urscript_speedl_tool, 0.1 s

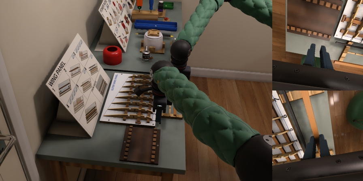R 200 812 1065, 0 100 0, 99 0 -12, 11. L 101 761 817, 0 100 0, 11 0 99, 14. Camera 878, 1 61 79, 100 -2 0

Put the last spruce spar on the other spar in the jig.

speedl(in_tool([0.005, -0.241, 0.001, 0.00, 0.00, 0.00]), a=5) # right
rq_move(255) # right
speedl(in_tool([0.003, 0.004, 0.006, 0.00, 0.00, 0.00]), a=5) # left
rq_move(223) # left
